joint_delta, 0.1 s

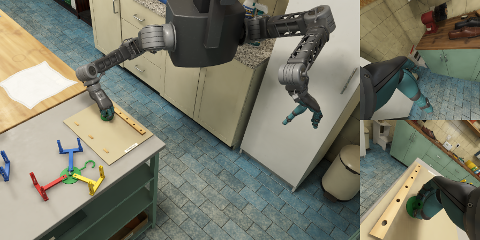R joints -51 5 68 131 84 -90 -67, 122 -485 27, -1 0 -100, 87 49 -1, 27, tips 15 22 125, 24 64 125, 6 63 125, -10 40 66. L joints 128 24 -122 85 97 -98 127, 590 191 316, 5 -9 -99, -24 -97 7, 96, tips 15 12 123, 21 -106 124, 4 -106 125, -13 -107 122. Torso joints 359. Base. Camera 1253 -518 1149, -66 24 -72, 26 96 8

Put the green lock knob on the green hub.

R500500500500500500500498t500504499i500499500m500499499r500500500 B500500500
